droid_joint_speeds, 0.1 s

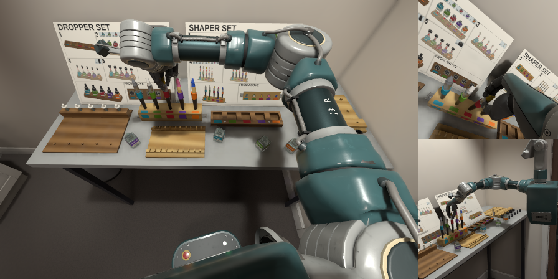R joints 93 20 -89 94 53 -93 94, 613 13 160, 6 1 -100, 93 -36 5, 9, tips 16 36 123, 24 60 125, 6 60 124, -10 43 56, -22 42 51. Torso joints 640. Base. Camera 123 -20 529, 53 -14 -83, -25 -97 0

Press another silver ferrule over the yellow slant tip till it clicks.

[0.00, -0.10, -0.02, -0.12, 0.00, -0.11, 0.05, 1.00, -0.010, -0.050, 0.020, 0.010, 0.030, 0.010, 0.003, 0.027, 0.013, 0.000, 0.000, 0.000, 0.000, 0.000, 0.000, 0.000, 0.000, 0.000, 0.00]
